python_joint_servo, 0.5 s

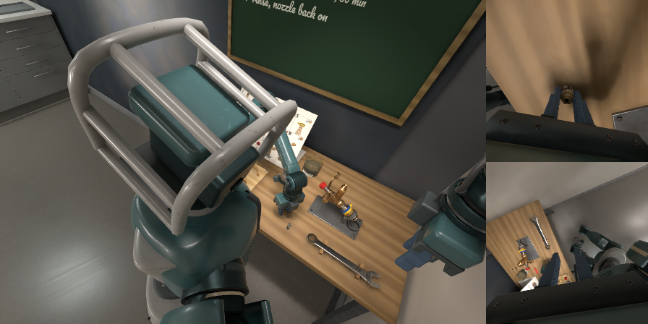R joints 142 37 -99 95 -46 109 -65, 358 -160 505, 1 0 -100, -80 -60 0, 28. L joints 88 48 -123 117 -108 61 -3, 355 207 18, -1 0 -100, 97 23 -1, 23. Torso joints 426. Base. Camera 53 -253 850, 15 66 -73, 99 -15 7
right.servo_j([2.479, 0.644, -1.727, 1.652, -0.812, 1.895, -1.131])
right.gripper.move(0.028)
left.servo_j([1.528, 0.839, -2.146, 2.036, -1.889, 1.058, -0.049])
left.gripper.move(0.023)
torso.move(0.426)
base.move(0.000, 0.000, 0.000)

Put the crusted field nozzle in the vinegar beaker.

right.servo_j([2.478, 0.644, -1.728, 1.653, -0.812, 1.894, -1.130])
left.servo_j([1.652, 0.918, -2.106, 2.074, -1.756, 1.143, -0.088])
left.gripper.move(0.000)
base.move(0.000, 0.000, 0.001)
